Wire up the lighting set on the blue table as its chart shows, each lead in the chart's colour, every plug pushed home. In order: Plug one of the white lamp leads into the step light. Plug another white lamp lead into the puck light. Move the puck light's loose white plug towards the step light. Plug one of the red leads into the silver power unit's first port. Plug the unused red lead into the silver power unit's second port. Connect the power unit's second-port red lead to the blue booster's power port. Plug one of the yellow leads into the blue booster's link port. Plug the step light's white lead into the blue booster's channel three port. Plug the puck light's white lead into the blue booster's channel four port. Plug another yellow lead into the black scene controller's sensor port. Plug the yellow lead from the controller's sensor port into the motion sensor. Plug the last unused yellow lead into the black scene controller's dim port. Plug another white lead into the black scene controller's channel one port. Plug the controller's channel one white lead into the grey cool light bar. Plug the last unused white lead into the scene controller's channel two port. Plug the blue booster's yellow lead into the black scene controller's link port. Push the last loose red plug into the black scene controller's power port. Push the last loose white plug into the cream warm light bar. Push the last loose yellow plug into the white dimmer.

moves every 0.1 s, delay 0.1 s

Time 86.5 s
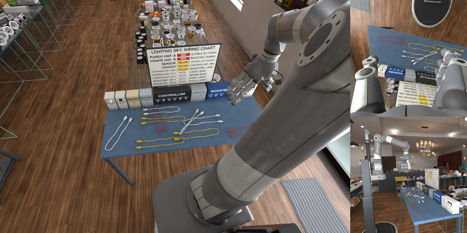C554 R585627377500600500404500472153t500408676i530590678m500590678r470590678e553525290 E483554

hold
B500500498
B500500492
B500500485
B500500477
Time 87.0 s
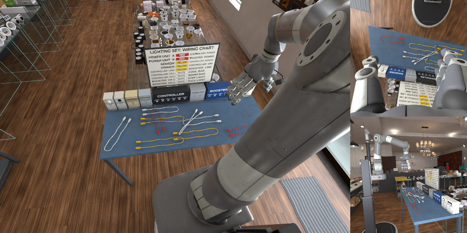C554 R585627377500600500404500472153t500408676i530590678m500590678r470590678e553525290 E483554

B500500470
R501500500 B500500463
B500500456
R501500499 B500500450
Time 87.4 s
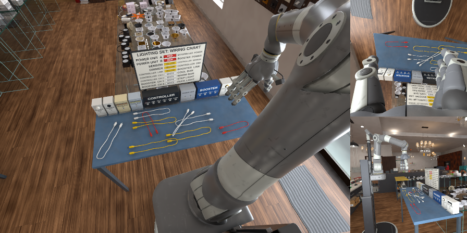C554 R585627377500600500404500472153t500408676i530590678m500590678r470590678e553525290 E483554

B500500444
B500500439
B500500434
B500500430
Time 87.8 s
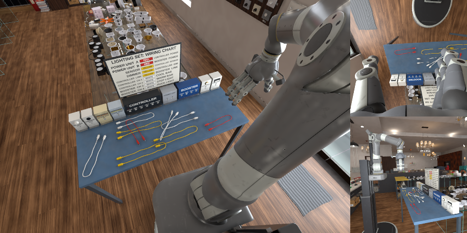C554 R586627377500600500404500472153t500408676i530590678m500590678r470590678e553525290 E483554

B500500427
B500500424
B500500422
B500500420
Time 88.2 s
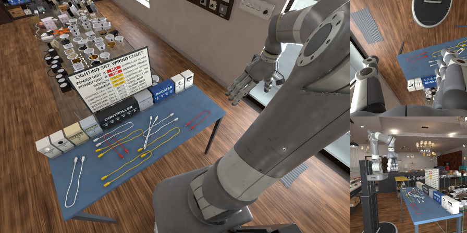C554 R586627377500600500404500472153t500408676i530590678m500590678r470590678e553525290 E483554

B500500419
B500500419
B500500419
B500500420
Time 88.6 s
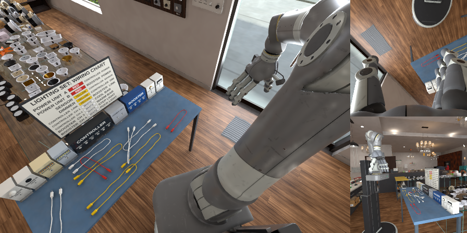C554 R586627377500600500404500472153t500408676i530590678m500590678r470590678e553525290 E483554

B500500423
B500500426
B500500428
B500500432
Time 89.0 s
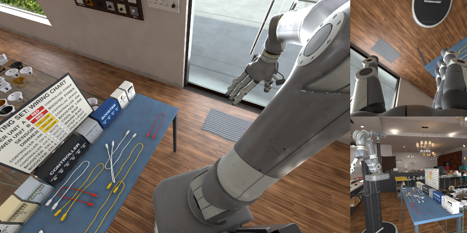C554 R586627377500600500404500472153t500408676i530590678m500590678r470590678e553525290 E483554

B500500437
B500500442
B500500448
B500500454
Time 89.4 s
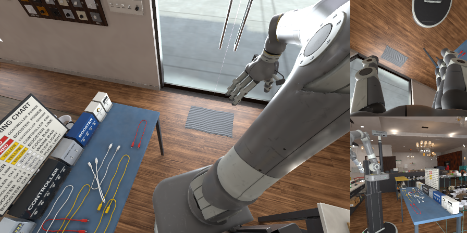C554 R586627377500600500404500472153t500408676i530590678m500590678r470590678e553525290 E483554

B500500460
B500500467
B500500475
R499500500 B500500482
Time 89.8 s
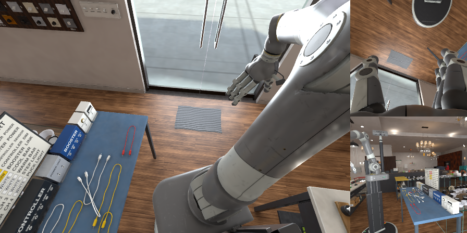C554 R586627377500600500404500472153t500408676i530590678m500590678r470590678e553525290 E483554

B500500489
R499500501 B501500495
B506500499
B515500501
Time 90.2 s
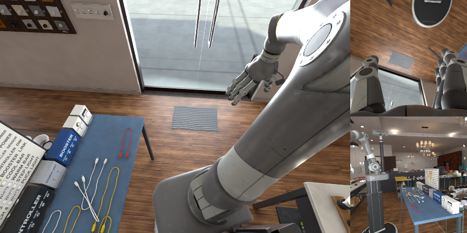C554 R585627377500600500404500472153t500408676i530590678m500590678r470590678e553525290 E483554

B526500501
B536500501
B544500501
B551500501
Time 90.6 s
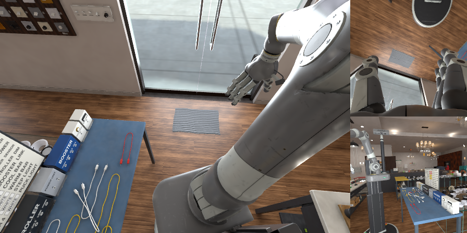C554 R585627377500600500404500472153t500408676i530590678m500590678r470590678e553525290 E483554

B557500501
R499500501 B562500501
B565500501
B566500501
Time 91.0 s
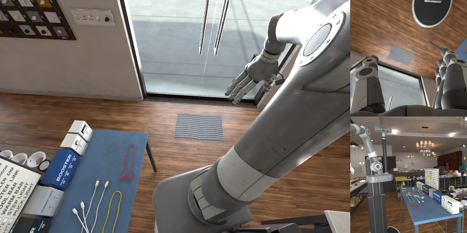C554 R585627377500600500404500472153t500408676i530590678m500590678r470590678e553525290 E483554

B565500501
B563500501
B559500501
B554500501
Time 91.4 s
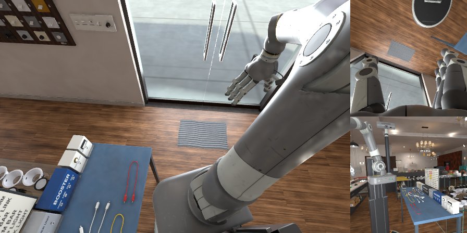C554 R585627377500600500404500472153t500408676i530590678m500590678r470590678e553525289 E483554

B547500500
B539500500
B530500500
B521500500
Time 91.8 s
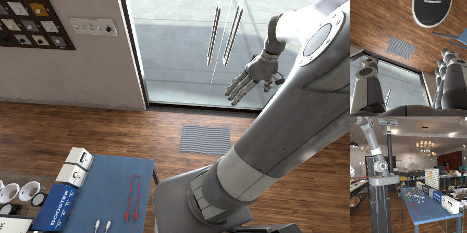C554 R585627377500600500404500472153t500408676i530590678m500590678r470590678e553525289 E483554

B511500500
B503500504
B499500514
B499500528
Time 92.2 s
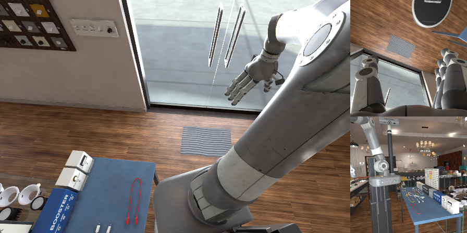C554 R585627377500600500404500472153t500408676i530590678m500590678r470590678e553525290 E483554

B500500541
R498500502 B500500552
B500500561
B500500567
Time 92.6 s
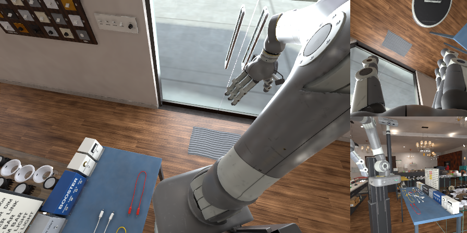C554 R585627377500600500404500472153t500408676i530590678m500590678r470590678e553525290 E483554

B500500571
R499500500 B500500572
B500500571
B500500566
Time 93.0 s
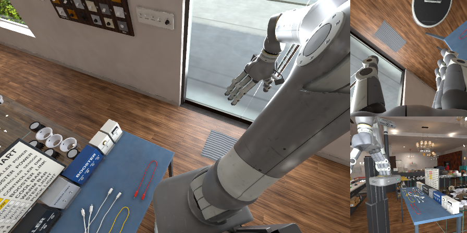C554 R585627377500600500404500472153t500408676i530590678m500590678r470590678e553525290 E483554

B500500559
B500500550
R501500500 B500500539
B500500526
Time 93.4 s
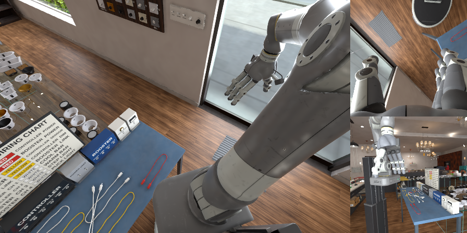C554 R585627377500600500404500472153t500408676i530590678m500590678r470590678e553525290 E483554

B500500513
R502500499
hold
hold
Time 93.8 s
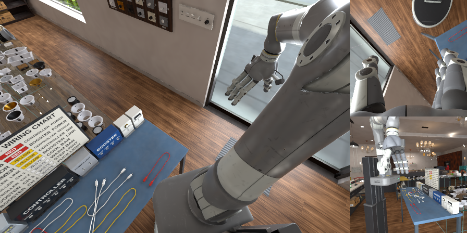C554 R585627377500600500404500472153t500408676i530590678m500590678r470590678e553525290 E483554

hold
hold
E510500
E533500
E565500
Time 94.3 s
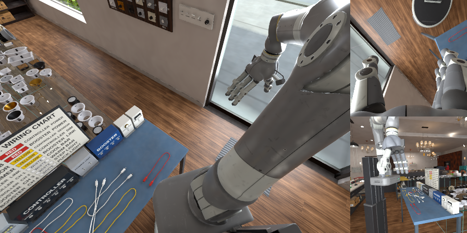C554 R589627375500600500403500474153t500408676i530590678m500590678r470590678e554525289 E485554

E597500
E622500
E638500
E641500
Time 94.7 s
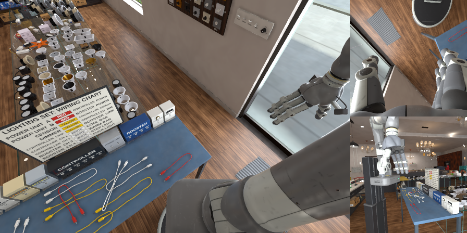C554 R640627326500600500401500517153t500408676i530590678m500590678r470590678e572525261 E509554

E633500
E612500
E582500
E547500
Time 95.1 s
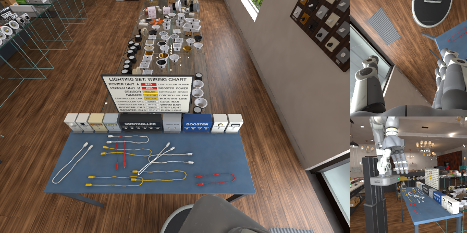C554 R668627237500600500426500567153t500408676i530590678m500590678r470590678e576525219 E542554

hold
hold
hold
hold
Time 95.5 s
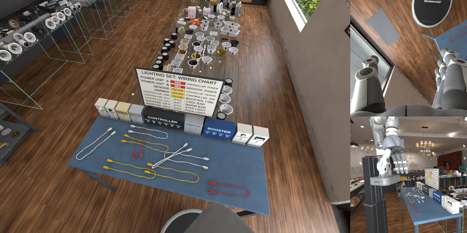C554 R667627218500600500434500575153t500408676i530590678m500590678r470590678e574525210 E548554

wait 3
Ri500507497r500507497
Ri500517491r500517491
Ri500523487r500523487
Ri500522486r500522486
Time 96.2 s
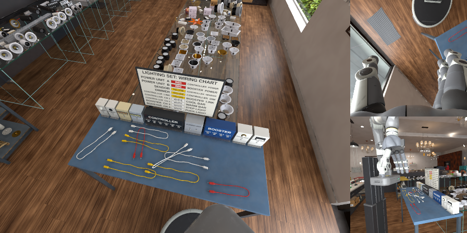C554 R667627218500600500434500575153t500408676i530605671m500590678r470605671e574525210 E548554

Ri500516489r500516489
Ri500511492r500511492
Ri500507495r500507495
Ri500505496r500505496
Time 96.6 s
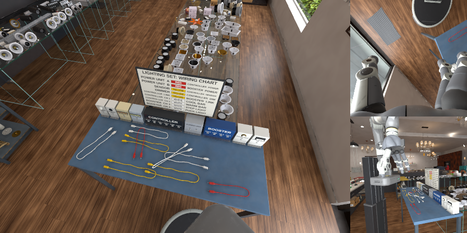C554 R667627218500600500434500575153t500407676i530622659m500590678r470622659e574525210 E548554

R499501502t500505500m500495500
R495504506t500512500m500488500
R490507512500501500500m500489500
R483513521500503500500t500510499m500490499
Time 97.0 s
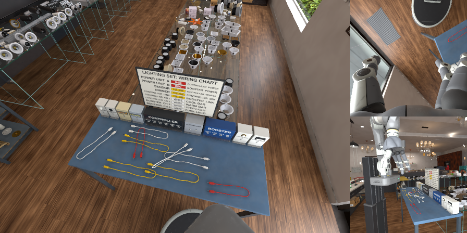C554 R665628221500600500434500575139t500417676i530624657m500579679r470625657e573524212 E548554

R475520530500504500500t500508499m500490499
R470524536500504499500t500507500m500489500
R467526540500505499500t500507500m500488500
R465526541500505500500t500507500m500488500
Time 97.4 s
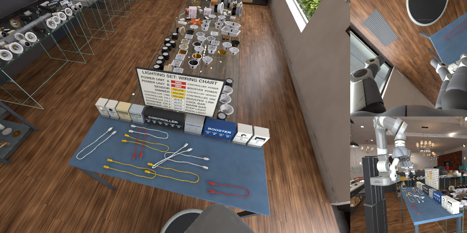C554 R652639236501600499440501580118t500426676i530625657m500567678r470625657e567522219 E548554

R465527541501504500500t500507500m500488500
R466527540501504499500t500508500m500488500
R466527540501505499500t500508500m500488500
R465526540501505500500t500509500m500488500
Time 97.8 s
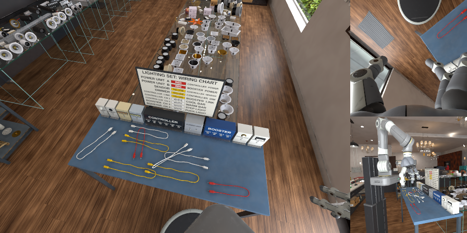C554 R637651254502600499446502584095t500434676i530625657m500552678r470625657e564521225 E548554

R464526539501504500500t500509500m500488500
R462525537501504500500t500510500m500488500
R458524535501504500500t500510500m500488500e510502502
R455524532501504500500t500510500m500488500
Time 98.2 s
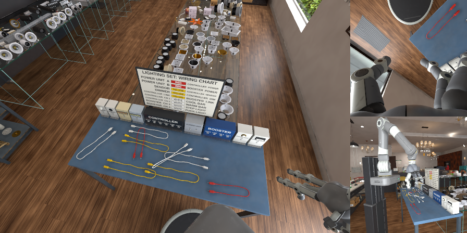C554 R619663271502600499452502588071t500444676i530625657m500538678r470625657e567522226 E548554

R455523529501503500500t500510500m500488500
R457521527501503500500t500511500m500488500
R460519526501503500500t500512500m500495500
R463518524501503500500t500512500m500495500e521507514
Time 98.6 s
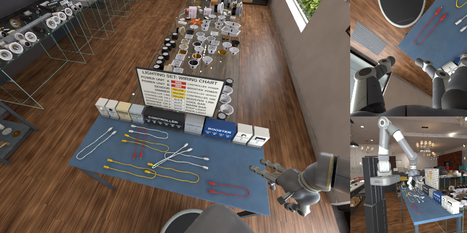C554 R600672283503600499457502590046t500456676i530625657m500525678r470625657e573524231 E548554

R466517522501503501500t500513500m500497500
R468516521501503501500t500513499
R468515520500503500500t500513499
R467515520500502500500t500507498i500498502m500489497r500498502
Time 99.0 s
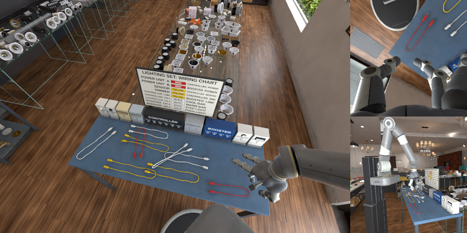C554 R585680293503600498461503592029t500470676i530625657m500522678r470625657e580527241 E548554

R467515521501502500500t500502500i500501500m500499500r500501500
R467516521501503500500t500504499i500499500m500494498r500499500
R466516521500503500500t500515495i500497503m500481492r500497503
R464517522500503500500t500501500i500500499m500502500r500500499
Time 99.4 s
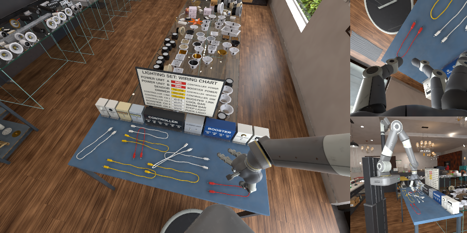C554 R570687303503600498465503594013t500477674i530621660m500513675r470621660e581532257 E548554

R463518523501503500500t500500502i500505496m500509503r500504496
R461519523501503500500t500495503i500505496r500504497
R458522524501504500500i500503497
R456525526501505500500i500502498e481524544
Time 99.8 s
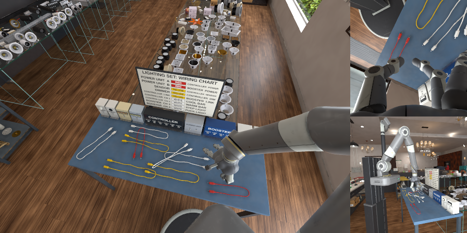C554 R552696313504600498471503596022t500476676i530624658m500521678r470626656e575540276 E548554

R454526527500505500500
R454526526500504500500
R453526526501504500500
R453527526501505499500
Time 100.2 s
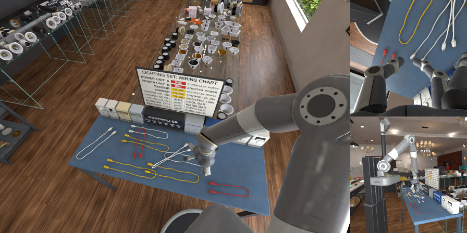C554 R531708325504600497478504598022t500476676i530625657m500522678r470624658e564553295 E548554

R454527526501505500500
R454526526501504500500
R458524524501504500500e473533523
R463521521501504500500
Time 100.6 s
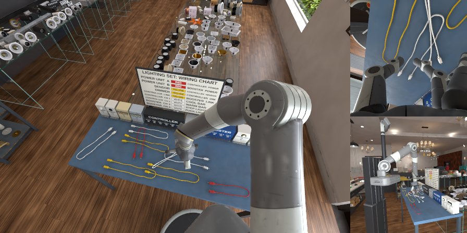C554 R511720336505600496485504599022t500476676i530625657m500522678r470624658e551568307 E548554

R473515516
R483509510501501500500
R492504505
hold
